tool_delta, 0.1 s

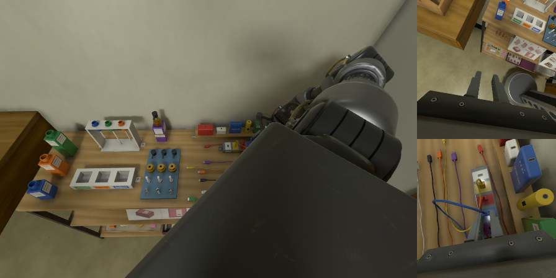R 226 738 545, -50 87 -1, -2 0 100, 16. L -658 456 -200, -9 87 49, 98 0 19, 25. Base. Head -48 53. Camera 813, 0 80 60, 100 0 0

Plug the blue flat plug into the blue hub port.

R498500504500500500484 L500500500 B500500500 E500500
